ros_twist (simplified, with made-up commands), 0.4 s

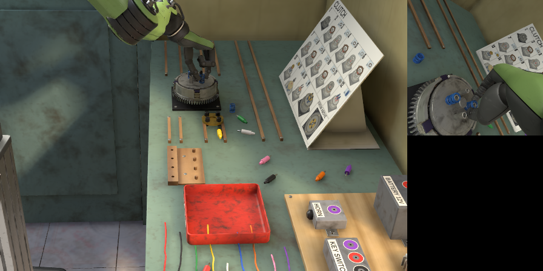R 349 -541 85, -24 -18 -95, 55 -84 1, 3, tips 16 34 124, 16 61 125, 6 44 71, -10 40 63. Base. Camera -1152 -597 814, 85 3 -53, 5 -100 3

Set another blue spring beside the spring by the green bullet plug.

twist: {linear: {x: 0.000, y: -0.001, z: 0.026}, angular: {x: -0.03, y: -0.01, z: 0.00}}
gripper: {position: 0.000}
thumb: {thumb_x: 0.000, thumb_y: 0.000, thumb_z: 0.000}
index: {index_x: 0.000, index_y: 0.000, index_z: 0.000}
middle: {middle_x: 0.000, middle_y: 0.001, middle_z: -0.011}
ring: {ring_x: 0.000, ring_y: 0.000, ring_z: -0.011}
cmd_vel: {linear: {x: 0.000, y: 0.000}, angular: {z: 0.000}}
